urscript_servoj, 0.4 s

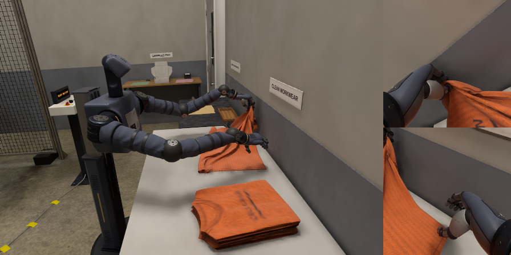R joints 76 10 -77 53 -110 28 -158, 756 69 930, 20 43 -88, 85 38 37, 60, tips 15 9 124, 21 84 125, 4 84 125, -12 85 122, -28 87 109. L joints 58 41 -22 70 32 -60 15, 750 459 1024, 39 8 -92, -90 -19 -40, 0, tips 16 -49 122, 19 -62 127, 3 -56 126, -13 -52 122, -27 -53 109. Torso joints 645. Base. Camera 635 -1105 1499, -17 92 -36, 99 16 -5
servoj([1.3243, 0.1679, -1.3521, 0.9245, -1.9129, 0.4866, -2.7573]) # right
rq_move(94) # right
set_thumb([0.015, 0.009, 0.124]) # right
set_index([0.021, 0.084, 0.125]) # right
set_middle([0.004, 0.084, 0.125]) # right
set_ring([-0.012, 0.085, 0.122]) # right
set_little([-0.028, 0.087, 0.109]) # right
servoj([1.0113, 0.7151, -0.3821, 1.2273, 0.5569, -1.0434, 0.2612]) # left
rq_move(255) # left
set_thumb([0.016, -0.049, 0.122]) # left
set_index([0.019, -0.062, 0.127]) # left
set_middle([0.003, -0.056, 0.126]) # left
set_ring([-0.013, -0.052, 0.122]) # left
set_little([-0.027, -0.053, 0.109]) # left
set_torso([0.645])
set_base([0.000, 0.000, 0.0000])

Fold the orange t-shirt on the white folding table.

servoj([1.3424, 0.1888, -1.3820, 0.9927, -2.0352, 0.5451, -2.5939]) # right
set_little([-0.027, 0.087, 0.110]) # right
servoj([1.0134, 0.7262, -0.3755, 1.2603, 0.5579, -1.0608, 0.2699]) # left
set_thumb([0.019, -0.069, 0.111]) # left
set_index([0.020, -0.041, 0.119]) # left
set_middle([0.005, -0.049, 0.122]) # left
set_ring([-0.013, -0.051, 0.121]) # left
set_little([-0.028, -0.054, 0.109]) # left
